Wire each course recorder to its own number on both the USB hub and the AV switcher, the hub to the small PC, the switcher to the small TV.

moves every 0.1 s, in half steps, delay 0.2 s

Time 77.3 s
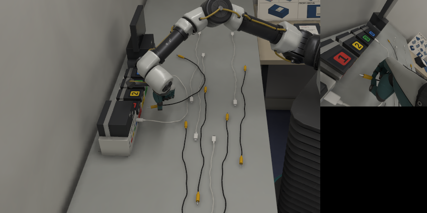C538 R478729546497600500511500599000t516537605i519549608m507545563r490543555l478542550e533647564

Rt504520488i505481483m500501498r500501499l500500499
Rt504516491i504484487
R502498501t503513493i503488490m500500499l501500500
Rt502510495i502490492m500499502r500500501l501500501
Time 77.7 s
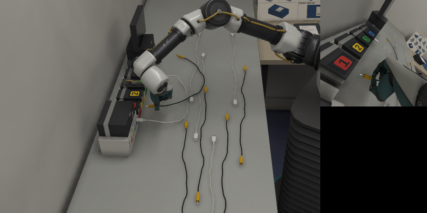C538 R478729546496600500512500599000t516537606i520548608m507546562r490543555l477542550e533647565

Rt503507496i502493494m500499503r500499503l501499502
Rt502505498i501495496m500499504r500498504l501499503
Rm500499505r500498504l501499504
Rr500499503l501499503
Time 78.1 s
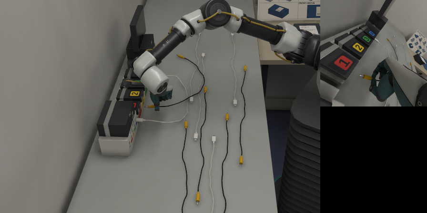C538 R478730546496600500512500599000t516536606i519549608m507545563r490543557l478541551e533647565

R504496501501500498500m499500503r500499503l500499503
R517496514501506492500
R531496529501514484500
R537496541499518477500
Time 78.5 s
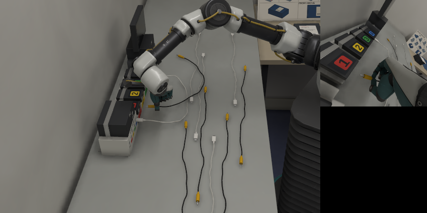C538 R478729546497600501512500599000t516536606i519549608m506544568r490541561l479540555e533647565

R535494543499518477500m500500502
R524494531499512483500
hold
hold
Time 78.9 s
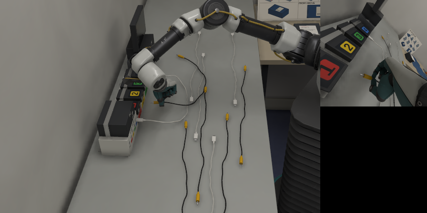C538 R485729553512599500523498597000t516536606i519549608m506544569r490541562l478540556e532650572

hold
hold
hold
B502501499
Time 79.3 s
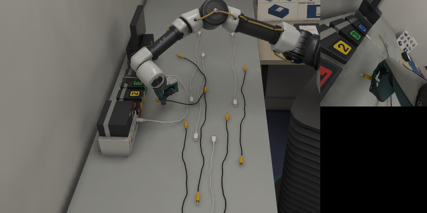C538 R485729554513599500524497597000t516536606i519549608m506544570r490541562l478540556e532650572

B508506494
B518513487
B528520479
B537525473
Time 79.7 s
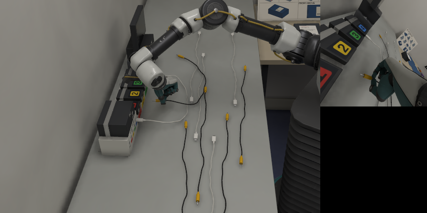C538 R485729554513599499526498597000t516536606i519549608m506544570r490541562l478540556e533650569

B543529468
B544530467
B541528469
B537524473
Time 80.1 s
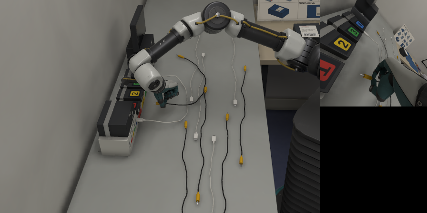C538 R485729547513599498534497594000t516536606i519549608m506544570r490541562l478540556e534650560

B530520478
B519513485
B508506493
hold
